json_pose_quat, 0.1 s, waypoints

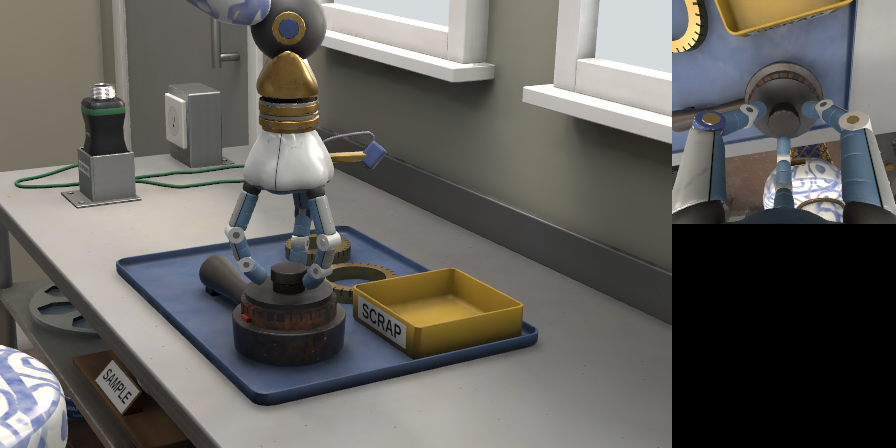R 473 6 94, 0 0 -100, -72 -69 0, 47, tips 0 -31 146, 27 16 146, -27 15 146. Camera -73 -945 481, 51 81 -30, 85 -53 1
{"arm": {"position": [0.473, 0.006, 0.094], "rotation": [0.000, -0.920, 0.393, -0.001], "gripper": 0.047, "thumb": [0.000, -0.031, 0.146], "index": [0.027, 0.016, 0.146], "middle": [-0.027, 0.015, 0.146]}}

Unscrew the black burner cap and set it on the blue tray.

{"arm": {"rotation": [0.000, -0.877, 0.480, -0.001]}}
